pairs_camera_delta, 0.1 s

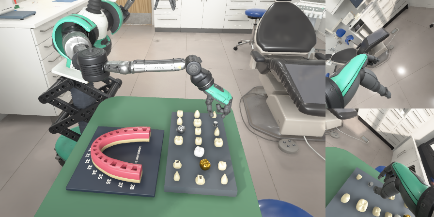R 201 22 880, 0 84 55, 99 6 -8, 14, tips 15 26 124, 16 67 126, 6 44 74, -10 40 66, -22 39 59. L 10 -639 1531, 1 84 55, -99 -5 10, 96, tips 15 12 123, 21 -106 124, 4 -106 125, -13 -107 122, -28 -104 102. Base. Camera 584, -1 -84 -55

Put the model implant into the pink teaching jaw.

R: position x=+2 y=+11 z=+8 rotation rx=+0.1 ry=+0.0 rz=-0.5 grip=+1 thumb thumb_x=+0 thumb_y=+0 thumb_z=+0 index index_x=+0 index_y=+1 index_z=+0 middle middle_x=+0 middle_y=+0 middle_z=+0 little little_x=+0 little_y=+0 little_z=+0 | L: position x=+0 y=+0 z=+0
